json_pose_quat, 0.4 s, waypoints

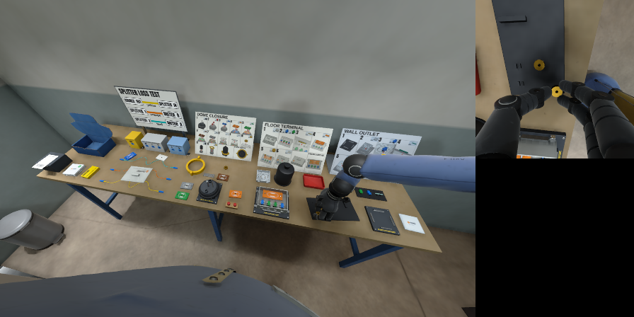R 599 -265 51, 1 0 -100, -98 -19 -1, 10, tips 0 -17 176, 15 17 178, -15 16 178. Base. Camera 132 17 850, 64 22 -74, 32 -95 -1
{"arm": {"position": [0.599, -0.265, 0.051], "rotation": [0.004, -0.770, 0.638, -0.004], "gripper": 0.010, "thumb": [0.000, -0.017, 0.176], "index": [0.015, 0.017, 0.178], "middle": [-0.015, 0.016, 0.178]}, "base": [0.000, 0.000, 0.000]}

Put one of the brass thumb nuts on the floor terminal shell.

{"arm": {"position": [0.605, -0.230, 0.082], "rotation": [0.001, -0.871, 0.492, -0.002], "gripper": 0.000, "thumb": [0.000, -0.014, 0.175], "index": [0.015, 0.014, 0.177], "middle": [-0.015, 0.014, 0.177]}}
